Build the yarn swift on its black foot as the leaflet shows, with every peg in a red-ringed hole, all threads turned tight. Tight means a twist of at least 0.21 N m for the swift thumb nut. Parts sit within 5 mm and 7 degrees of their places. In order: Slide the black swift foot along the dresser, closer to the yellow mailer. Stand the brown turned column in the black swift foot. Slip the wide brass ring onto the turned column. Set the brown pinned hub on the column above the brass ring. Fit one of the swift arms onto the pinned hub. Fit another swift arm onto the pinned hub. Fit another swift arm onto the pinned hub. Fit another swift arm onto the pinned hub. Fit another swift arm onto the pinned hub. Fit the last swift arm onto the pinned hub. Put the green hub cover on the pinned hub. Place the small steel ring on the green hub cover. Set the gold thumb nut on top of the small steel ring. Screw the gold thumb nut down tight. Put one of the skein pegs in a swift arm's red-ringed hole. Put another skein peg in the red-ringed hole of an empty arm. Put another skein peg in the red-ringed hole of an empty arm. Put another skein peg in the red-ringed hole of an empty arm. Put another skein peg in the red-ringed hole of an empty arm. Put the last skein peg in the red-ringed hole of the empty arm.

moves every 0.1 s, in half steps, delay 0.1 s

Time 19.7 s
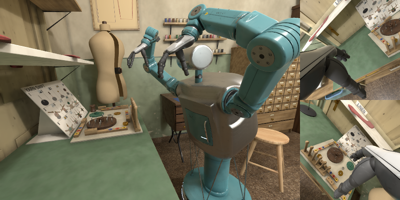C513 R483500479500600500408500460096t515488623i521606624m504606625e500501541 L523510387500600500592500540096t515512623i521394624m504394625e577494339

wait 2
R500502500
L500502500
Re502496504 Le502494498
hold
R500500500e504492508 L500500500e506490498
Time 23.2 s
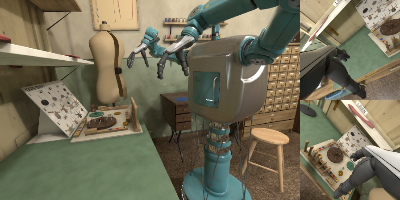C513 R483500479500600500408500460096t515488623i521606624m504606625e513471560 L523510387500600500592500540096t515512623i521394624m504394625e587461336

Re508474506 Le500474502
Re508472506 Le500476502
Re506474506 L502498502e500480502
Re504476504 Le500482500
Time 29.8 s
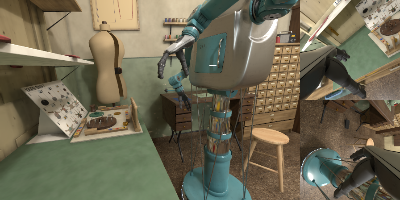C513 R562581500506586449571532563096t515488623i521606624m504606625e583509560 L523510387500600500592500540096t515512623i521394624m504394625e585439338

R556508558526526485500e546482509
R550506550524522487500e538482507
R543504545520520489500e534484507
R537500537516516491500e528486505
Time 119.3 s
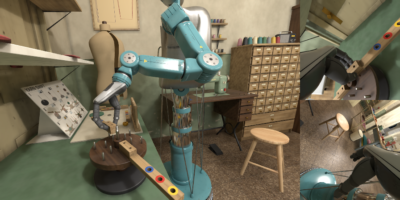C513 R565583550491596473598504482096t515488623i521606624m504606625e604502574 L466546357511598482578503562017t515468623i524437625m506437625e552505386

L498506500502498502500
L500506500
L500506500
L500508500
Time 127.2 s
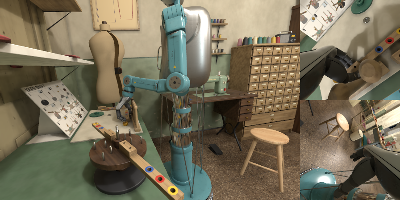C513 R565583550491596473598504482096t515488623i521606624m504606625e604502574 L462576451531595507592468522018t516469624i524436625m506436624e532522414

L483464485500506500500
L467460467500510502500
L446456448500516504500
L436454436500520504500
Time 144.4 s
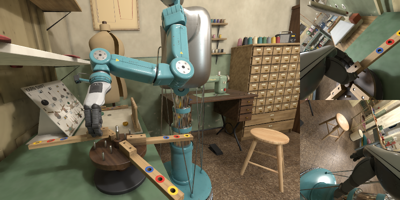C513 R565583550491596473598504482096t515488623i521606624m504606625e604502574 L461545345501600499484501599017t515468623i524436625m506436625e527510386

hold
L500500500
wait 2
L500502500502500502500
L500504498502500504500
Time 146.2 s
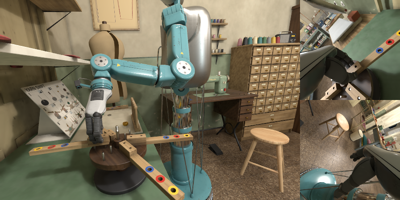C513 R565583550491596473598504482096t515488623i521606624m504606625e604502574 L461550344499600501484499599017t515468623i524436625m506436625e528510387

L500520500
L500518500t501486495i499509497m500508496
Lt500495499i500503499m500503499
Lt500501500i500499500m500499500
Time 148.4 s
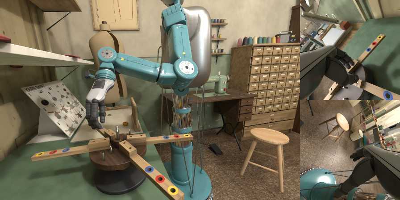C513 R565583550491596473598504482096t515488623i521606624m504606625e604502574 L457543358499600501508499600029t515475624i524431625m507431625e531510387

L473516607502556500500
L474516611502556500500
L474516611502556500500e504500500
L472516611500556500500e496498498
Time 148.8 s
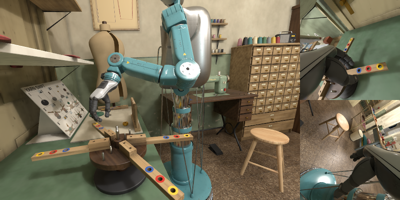C513 R565583550491596473598504482096t515488623i521606624m504606625e604502574 L452546381500600501546499589029t515475624i524431625m507431625e535512389

L471516609500556500500e488500500
L471516609502556500500e482502503
L471516609502556500500e476504503
L472514611502556502500e470504505
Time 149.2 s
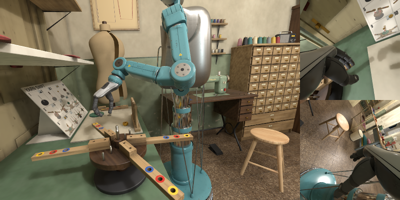C513 R565583550491596473598504482096t515488623i521606624m504606625e604502574 L446550404501600501578499563029t515475624i524431625m507431625e532512389

L472516611502556500500
L472516611500556500500
L471516609500556502500
L471514609502556502500
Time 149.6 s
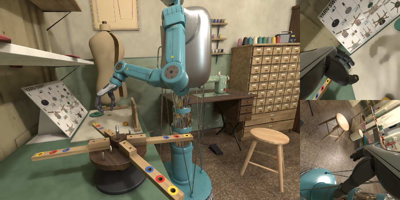C513 R565583550491596473598504482096t515488623i521606624m504606625e604502574 L441553428501600500596500526029t515475624i524431625m507431625e525513391

L472516611502556500500
L472516611502556500500
L471516609502556500500
L475514609500556500500
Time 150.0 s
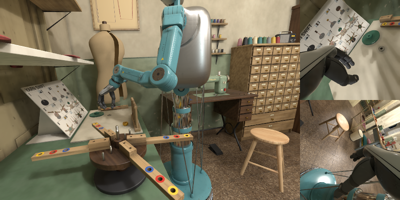C513 R565583550491596473598504482096t515488623i521606624m504606625e604502574 L434557454501600500598499481029t515475624i524431625m507431625e511515399

L482514611500556500500
L492514610502558502500
L502514610502558502500
L513514610502556500500
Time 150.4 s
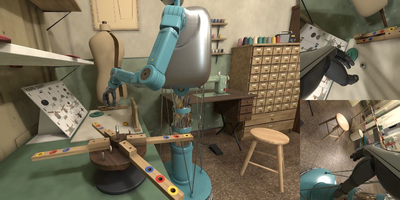C513 R565583550491596473598504482096t515488623i521606624m504606625e604502574 L433560475500600499584500447029t515475624i524431625m507431625e502514406

L521514609502556500500
L529514607502556500500
L533514605502554500500
L533512597500550500500
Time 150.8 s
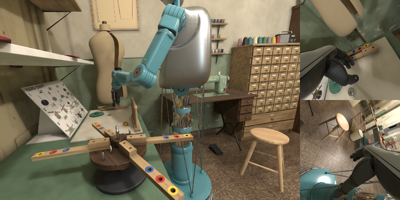C513 R565583550491596473598504482096t515488623i521606624m504606625e604502574 L439563500500600500552500415029t515475624i524431625m507431625e491513420

L529510585500544500500
L524508569502536500500
L520508553502528500500
L513506534500520500500
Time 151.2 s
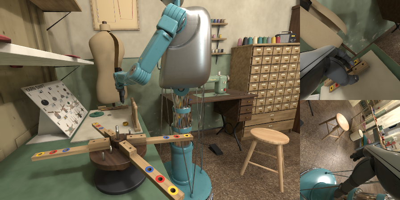C513 R565583550491596473598504482096t515488623i521606624m504606625e604502574 L444565516500600500526500404029t515475624i524431625m507431625e486510431

L507502520500512500500
L502500510
L500500504
hold
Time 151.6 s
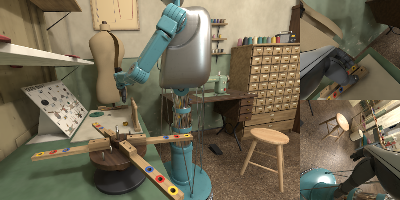C513 R565583550491596473598504482096t515488623i521606624m504606625e604502574 L445566519500600500521500402029t515475624i524431625m507431625e485510434

hold
L500510500
L500520500
L502532500
L502536500t500497500i500503500m500502500
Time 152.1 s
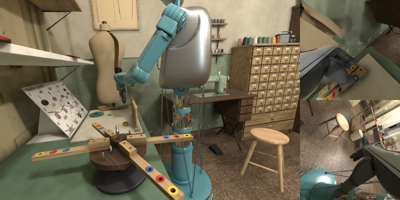C513 R565583550491596473598504482096t515488623i521606624m504606625e604502574 L445568519500600500521500402029t515475624i524431625m507431625e485510435

L502534500i500501500m500501500
L500524500t501490498i499505499m500504499
L500512500t500498500i500502500m500503500
Lt501494498i500504499m500503499
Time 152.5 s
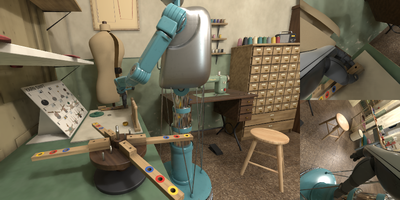C513 R565583550491596473598504482096t515488623i521606624m504606625e604502574 L446574519500600500521500402023t515471624i524434625m507433625e487511436

Lt501487496i499507498m499506498
Lt502480493i499510497m499509496
hold
Lt502482494i499511497m500509497
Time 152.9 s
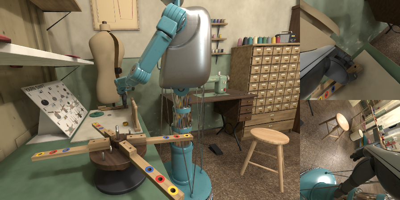C513 R565583550491596473598504482096t515488623i521606624m504606625e604502574 L446575519500600500521500402017t515468623i524436625m506435624e487511437

hold
Li498511497
Lt502481494
hold
hold
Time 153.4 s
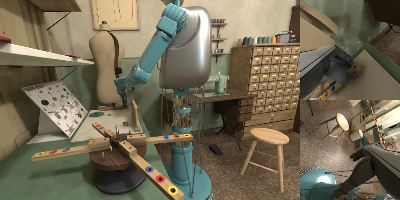C513 R565583550491596473598504482096t515488623i521606624m504606625e604502574 L446575519500600500521500402017t515468623i524436625m507436624e487511437

L500490500
L500474500
L498446498
L498424494
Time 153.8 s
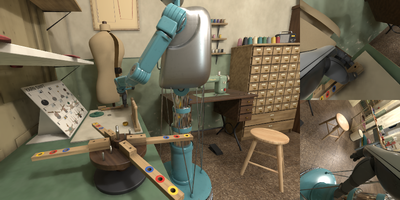C513 R565583550491596473598504482096t515488623i521606624m504606625e604502574 L446572519500600500521500402017t515468623i523436625m507436625e486510436

L500406486500498500500
L499396476500496500500
L499396464500494500500
L498400450500494498500e478476449
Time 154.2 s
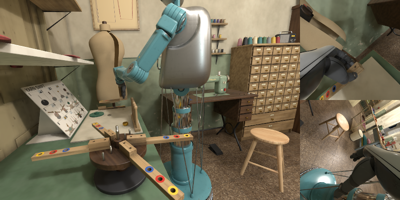C513 R565583550491596473598504482096t515488623i521606624m504606625e604502574 L445551515499600500523501403017t515467623i523436625m507436625e482507427

L500410436500492498500
L498420424500488498500
L497434412500486498500
L497446402500486500500
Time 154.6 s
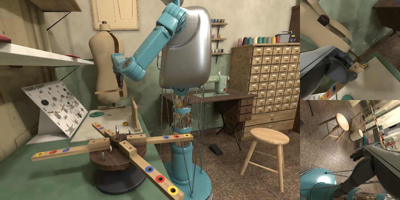C513 R565583550491596473598504482096t515488623i521606624m504606625e604502574 L445532501500600501530501405017t515467623i523436625m507436625e481503413

L497462394500484500500
L498472390498484498500
L498480390500484498500
L496484390500484500500
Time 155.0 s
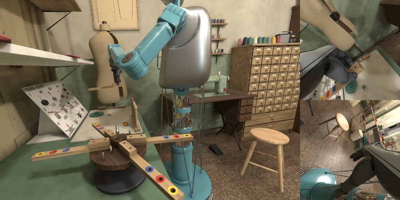C513 R565583550491596473598504482096t515488623i521606624m504606625e604502574 L444525481499600501540501408017t515467623i523436625m507436625e485499398

L496490388500482500500
L496492388498482498500
L498494388498484498500
L498498388500484500500
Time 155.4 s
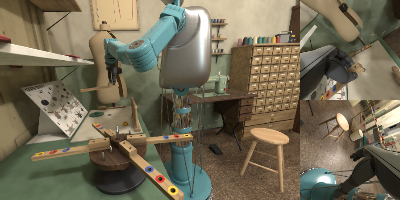C513 R565583550491596473598504482096t515488623i521606624m504606625e604502574 L444522455500600501552501415017t515467623i523436625m507436625e498487374

L498502386500482500500
L498502390500482500500
L497502408500486500500e528366451
L498504428498490500500e495332474
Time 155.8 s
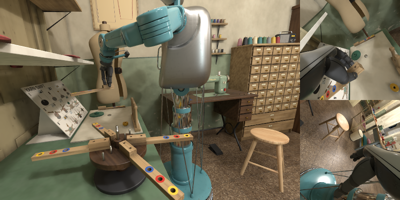C513 R565583550491596473598504482096t515488623i521606624m504606625e604502574 L444522434499600501562501421017t515467623i523436625m507436625e507470362

L498506438498490500500e472320501
L498504426500488500500e482356515
L499506406500486500500
L498506388500482502500
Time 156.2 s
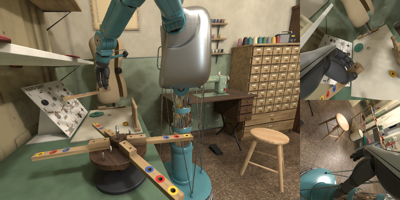C513 R565583550491596473598504482096t515488623i521606624m504606625e604501574 L443523419500600501567501426017t515467623i523436625m507436625e505437361

L502508384500482500500
L510508388500482500500
L516508389498482500500
L524504389498482500500
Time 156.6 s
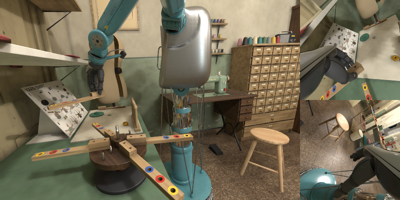C513 R565583550491596473598504482096t515488623i521606624m504606625e604502574 L444525396499600502576502436017t515468623i523436625m507436625e514433359

L531504391500484498500
L535502393500484500500
L541502397498484500500e556514494
L547498398498484500500e560524494
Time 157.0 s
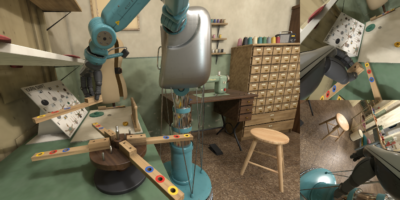C513 R565583550491596473598504482096t515488623i521606624m504606625e604502574 L449525372499600501584502446017t515468623i523436625m507436625e524434357

L551498400500484500500e560530496
L553498400500484500500e560530500
L555502402498484500500e548532500
L551518412498486500500e538544501
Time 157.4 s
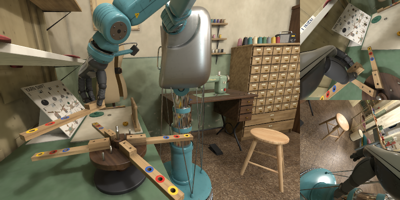C513 R565583550491596473598504482096t515488623i521606624m504606625e604502574 L460525351498600501590502456017t515468623i523436625m507436625e538440356

L544546425500488498500e520562499
L530570447500490498500
Re500500500 L515582472e488558500
L504570490e488554502
